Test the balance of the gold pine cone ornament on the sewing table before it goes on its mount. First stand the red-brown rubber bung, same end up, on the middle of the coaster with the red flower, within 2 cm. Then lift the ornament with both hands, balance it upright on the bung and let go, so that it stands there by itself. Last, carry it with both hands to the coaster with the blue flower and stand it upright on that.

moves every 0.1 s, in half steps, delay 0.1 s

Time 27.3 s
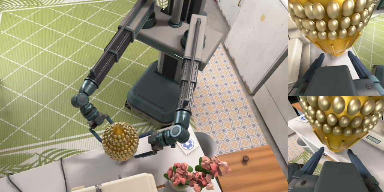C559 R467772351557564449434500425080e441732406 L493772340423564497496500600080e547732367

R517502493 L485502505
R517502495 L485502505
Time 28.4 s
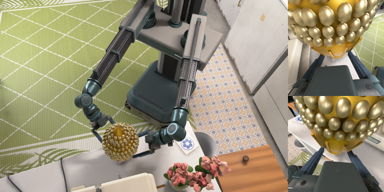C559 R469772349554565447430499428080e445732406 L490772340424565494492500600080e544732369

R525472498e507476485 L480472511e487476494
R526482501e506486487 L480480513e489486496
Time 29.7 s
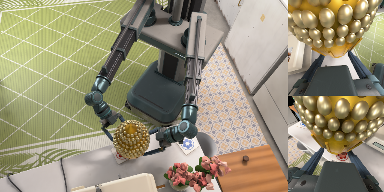C559 R485769351554566447430500428080e461728409 L506769342425566494492500600080e559728372

R613494514 L567492524
R613494514 L565492524
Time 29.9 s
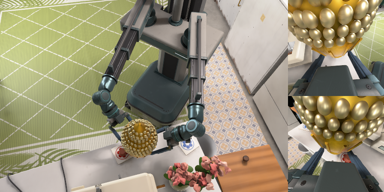C559 R494769353554566447430499429080e469728410 L516769343425566494492500600080e567728373

R611492515 L565492526
R611492515 L565492526
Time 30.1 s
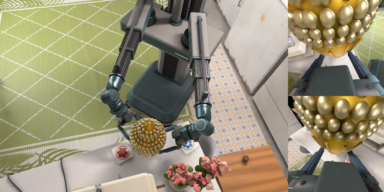C559 R503769354553566447430499429080e477728412 L525769345425566494492500600080e574728375

R611494513 L565492524
R613494514 L565492524
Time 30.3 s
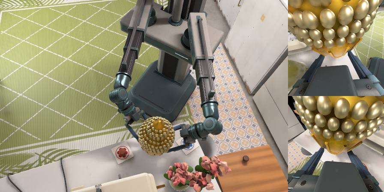C559 R512769355554566447430499428080e485728414 L534769346425566494492500600080e582728376

R613494516 L565492524
R611494515 L563492525
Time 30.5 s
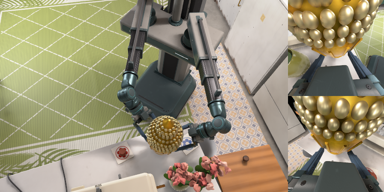C559 R519769356553566447430499429080e489728414 L542769347425566494492500600080e586728376

R609494515 L561492523
R607494515 L559492523
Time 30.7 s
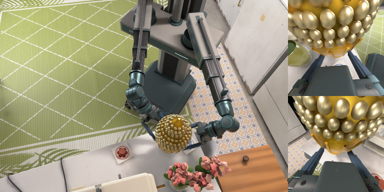C559 R529769358553566447430499429080e497728416 L551769349425566494492500600080e594728377

R599494513 L551492521
R589494512 L539492519
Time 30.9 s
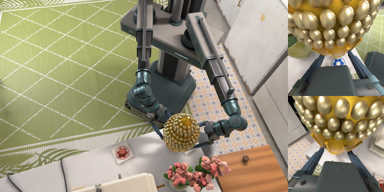C559 R538769359553566447430499429080e505728417 L560769350425566495492500600080e601728378

R578494510 L527492517
R568494508 L517490517
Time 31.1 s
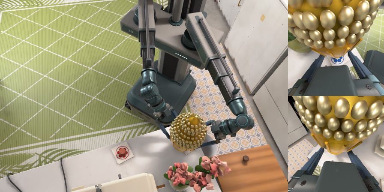C559 R545769360553566447430499429080e510728418 L567769351425566495492499600080e607728379

R556494506 L507490516
R546494506 L498492514
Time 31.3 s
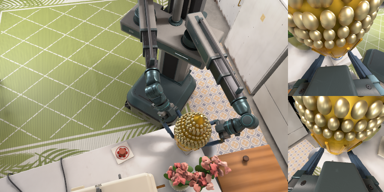C559 R549769360553566447430499429080e514728419 L571769352425566495492499600080e611728380

R536494504 L486492512
hold
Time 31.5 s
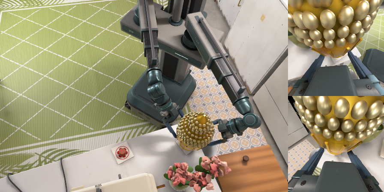C559 R552769361553566447430499429080e516728419 L574769352425566495492499600080e612728380

R526494501
R526494501499488496500
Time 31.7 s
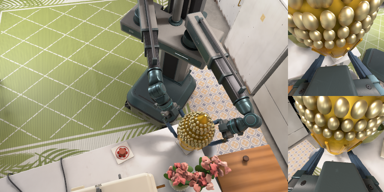C559 R552769361553566447430499429080e516728419 L574769352425566495492499600080e613728380

hold
R526496503
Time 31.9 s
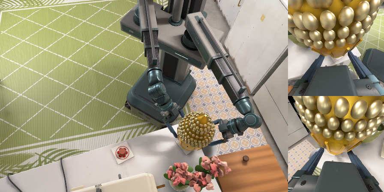C559 R552769361554566447430499428080e516728419 L574769352425566495492499600080e613728380

R526504503e506510487 L478500510e488510498
R526520503e506526487 L478518510e488526498
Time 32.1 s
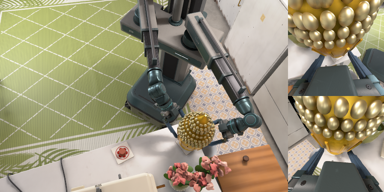C559 R552769361554566447430499428080e516728419 L574770352425566495492499600080e613728380

R526536501e508538487 L476532510e488538498
R526542501e508544487 L476538510e488544498
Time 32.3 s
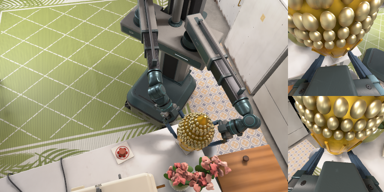C559 R552774361554566447430499428080e516733419 L574774352425566495492499600080e613733380

R526538503e506542489 L476532510e490542498
R526524503e506530489 L476520510e490530498
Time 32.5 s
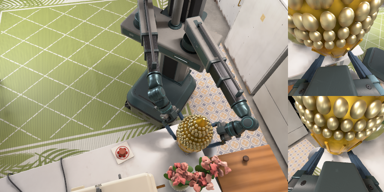C559 R552778361554566447430499428080e516736419 L574778352425566495492499600080e613736380

L478504510
hold
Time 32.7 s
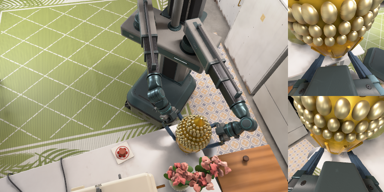C559 R552780361554565447430499428080e516739419 L574780352425565494492500600080e613739380

hold
hold
R520498501 L484496507
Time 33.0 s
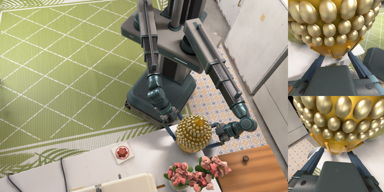C559 R552780361554565447431499428080e516739419 L574780352425566494493500600080e613739380

R515498505 L489496506
R507498505 L497496504499506504500
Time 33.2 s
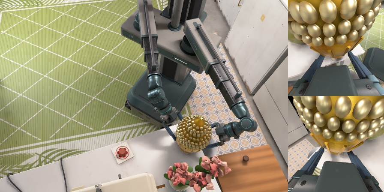C559 R552780361555565447431499428080e516739419 L574780352425565495493500600080e613739380

R499496508 L506494499
R486496512499494496500 L517492495499504506500
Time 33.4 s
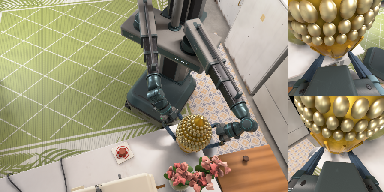C559 R552780362556565448432500427080e516739419 L574780352424565495494500600080e613739380

R475494514497496495500 L528492493501502506500
R473494518495498495500 L534494490501500506500
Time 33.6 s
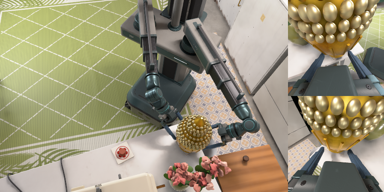C559 R550779363558564449433500426080e514739419 L576779351423564496495500600080e615739378

R472490521495498495500 L539490489499500508500
R473488528493500495500 L543486487498500510500
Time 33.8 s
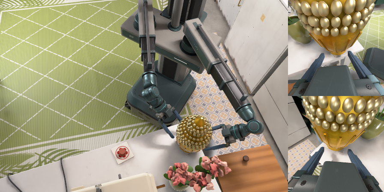C559 R548778365559562448434500425080e511739422 L580778350421562496495500600080e619739377

R476484534493500493500 L545484486500502510500
R481480548492500490500 L549480484500500512500
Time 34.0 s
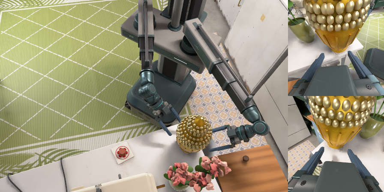C559 R545776368560559446434500425080e507739425 L585776348419559496495500600080e624739375

R484478554492500490500 L545478486500500514500
R494478556492500490500 L534478490500500512500
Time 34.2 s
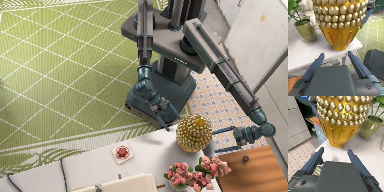C559 R543773373562555444434500425080e505739431 L591773346416555496495500600080e630739372

R503482553494500491500 L521482494498500510500
R508486548495500493500 L511484498498500510500
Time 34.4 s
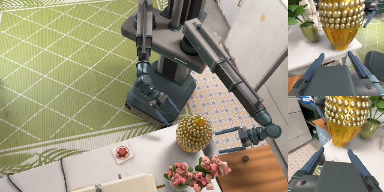C559 R543771379564551443434500425080e503739438 L594771345414551496495500600080e635739371

R509488540495500495500 L504486499501500508500
R506494523
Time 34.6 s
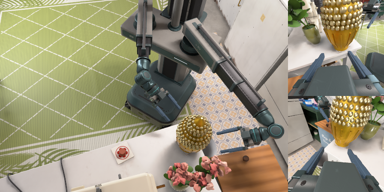C559 R544769384566548442434500425080e503739444 L595769345412548496495500600080e638739370

hold
R500502500 L500502502
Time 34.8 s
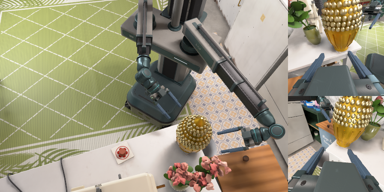C559 R544768386566547441434500425080e504739448 L595768345412547496495500600080e638739370

hold
hold
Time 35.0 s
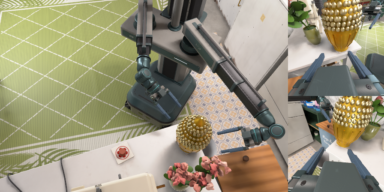C559 R544768386566547441434500425080e504739448 L595768345412547496495500600080e638739370

R500502502500500500500
hold
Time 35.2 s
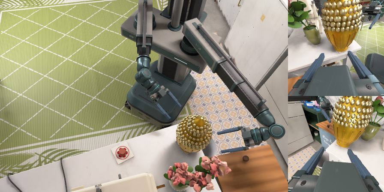C559 R544768386566547441434500425080e504739448 L595768345412547496495500600080e638739370

hold
hold
